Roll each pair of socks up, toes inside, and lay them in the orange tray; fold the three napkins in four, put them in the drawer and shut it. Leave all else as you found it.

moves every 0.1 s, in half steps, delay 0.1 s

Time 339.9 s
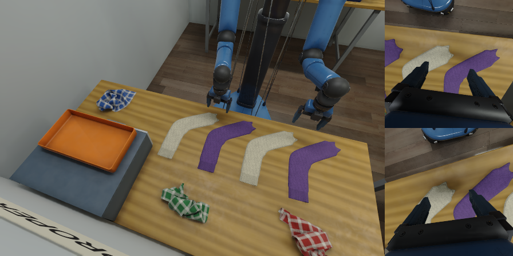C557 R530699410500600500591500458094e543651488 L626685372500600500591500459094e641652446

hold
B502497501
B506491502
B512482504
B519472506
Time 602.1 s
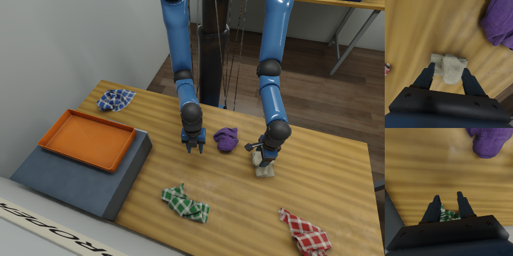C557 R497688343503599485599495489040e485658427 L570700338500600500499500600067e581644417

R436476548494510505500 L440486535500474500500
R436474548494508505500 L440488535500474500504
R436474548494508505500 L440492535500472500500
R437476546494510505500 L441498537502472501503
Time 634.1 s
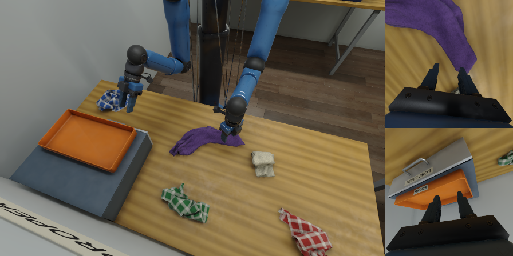C557 R424658379463579451580500439040e483663457 L539699364498600499583502556047e572654437

L532512511500534500500
L532514511499534502500
L533514509499534502500
L532514511499534502503
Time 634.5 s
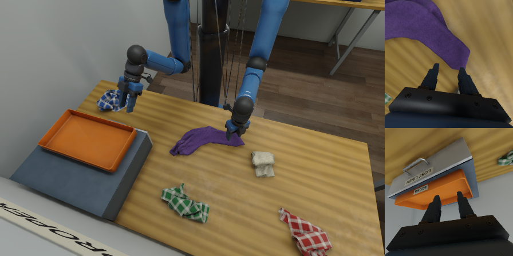C557 R424658379463579451580500439040e483663457 L546702367497600500594503533047e576656441

L530512511498532501500
L530514511498532501500
L528518510499532502500
L526522510500530500500
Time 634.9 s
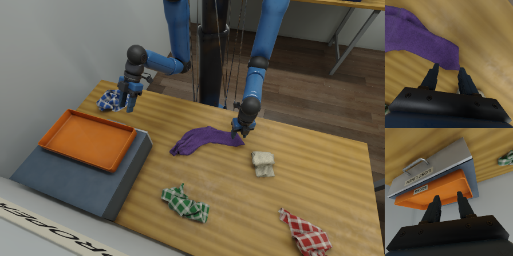C557 R424658379463579451580500439040e483663457 L553705369495600500600505508047e579658445

L521528506500524500500
L516534502500520500500
L510536501500514500500
L508534500500510500500
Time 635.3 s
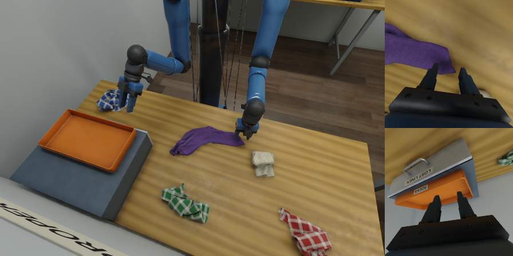C557 R424658379463579451580500439040e483663457 L557712371495600501599505488050e581659447

L506524502500508500500
L504514501
hold
hold
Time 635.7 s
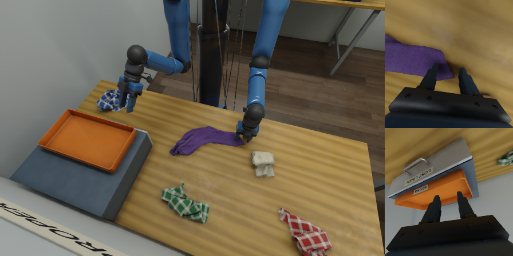C557 R424658379463579451580500439040e483663457 L559717371495600501598506482050e582659447

hold
L498502499
L500508500
L500508500
L500506500
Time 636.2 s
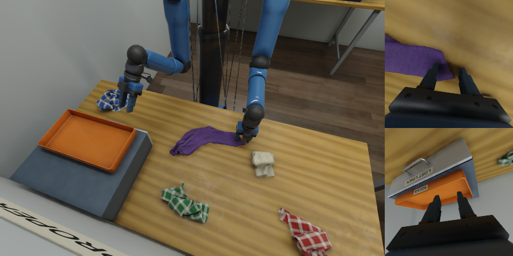C557 R424658379463579451580500439040e483663457 L559718370495600501598505482050e582659447

hold
L500502500
L499504502500500500494
L498506501
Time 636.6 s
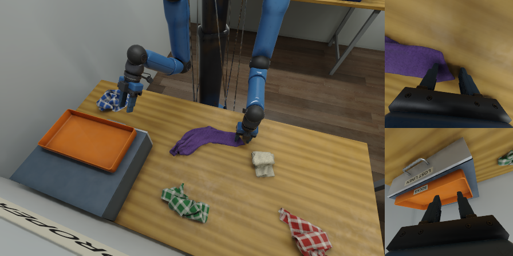C557 R424658379463579451580500439040e483663457 L559719370495600501598505482050e582659447

L493504502
L491504502500502500494
R500500500 L493504502
L493504502500500500494
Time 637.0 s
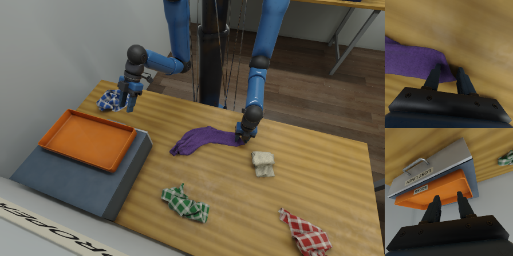C557 R424658380463579451580500439040e483663457 L558719371495600501598505482039e581659447

L493504502
L495506503500500500494
L495506503
L495506503500500500495
